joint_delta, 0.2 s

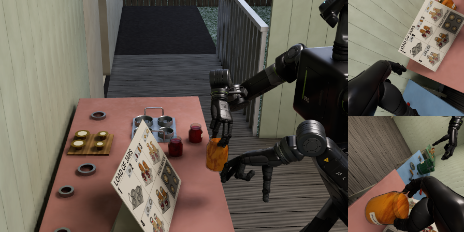R joints 38 32 -32 123 70 -83 -38, 384 -56 238, 30 12 -95, -5 99 10, 58, tips 16 11 125, 24 84 126, 6 83 125, -10 43 56, -22 42 51. L joints 27 55 6 115 73 -84 -25, 452 362 330, 33 9 -94, -70 69 -18, 96, tips 15 12 123, 23 -106 124, 6 -106 125, -10 -40 66, -21 -39 60. Torso joints 392. Base. Camera 869 1280 1026, -21 -87 -44, -97 23 1

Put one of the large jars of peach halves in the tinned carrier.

R502502501502502498502485t501538491i498481498m500482496r500500500l500500500 L502500498502499499502500t500500500i499500500m500500500r500500500l500500500 B511472495
